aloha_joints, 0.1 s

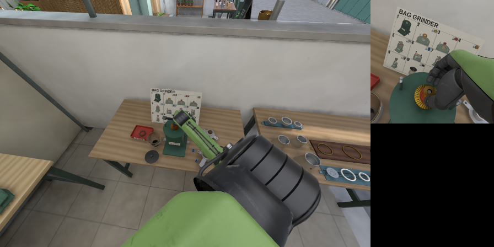R joints 4 20 103 -72 60, 526 -308 248, 22 19 -96, 66 -75 0, 27, tips 13 25 124, 24 66 125, 7 68 125, -10 42 57. Torso joints 887. Base. Head -40 53. Camera 106 -48 893, 46 -38 -80, -64 -77 0
[0.077, 0.357, 1.801, -1.262, 1.040, 0.29, 0.013, 0.025, 0.124, 0.024, 0.066, 0.125, 0.007, 0.068, 0.125, -0.010, 0.042, 0.057, 0.887, 0.000, 0.000, 0.000, -0.699, 0.929]

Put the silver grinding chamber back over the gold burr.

[0.076, 0.385, 1.849, -1.348, 1.075, 0.69, 0.014, 0.003, 0.124, 0.024, 0.090, 0.125, 0.007, 0.091, 0.125, -0.010, 0.041, 0.063, 0.887, 0.000, 0.000, 0.000, -0.696, 0.929]
